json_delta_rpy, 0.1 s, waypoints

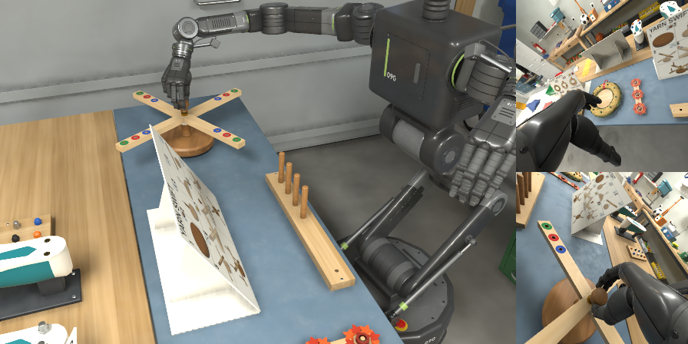R 546 -446 155, 0 0 -100, 68 74 0, 30, tips 14 23 124, 24 67 125, 7 68 125, -10 40 66, -21 39 59. L 363 463 384, 0 0 -100, -96 -29 0, 96, tips 15 12 123, 21 -106 124, 4 -106 125, -13 -107 122, -28 -104 102. Base. Camera 989 866 852, -39 -72 -58, -88 47 0

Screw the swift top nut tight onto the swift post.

{"right": {"position": {"x": 0.2, "y": 0.6, "z": 0.0}, "rotation": {"roll": -0.2, "pitch": -0.2, "yaw": -47.6}, "grip": 0.14, "thumb": {"thumb_x": 3.7, "thumb_y": 14.3, "thumb_z": -3.1}, "index": {"index_x": -0.8, "index_y": -6.1, "index_z": -1.0}, "middle": {"middle_x": -1.0, "middle_y": -5.5, "middle_z": -2.0}, "ring": {"ring_x": 0.1, "ring_y": -0.1, "ring_z": -5.7}, "little": {"little_x": 1.3, "little_y": 0.5, "little_z": -4.1}}, "left": {"position": {"x": -0.4, "y": 0.0, "z": 0.0}, "rotation": {"roll": 0.0, "pitch": -0.2, "yaw": -0.1}}, "base": {"forward": -0.2, "left": 0.3, "turn_left": 0.0}}
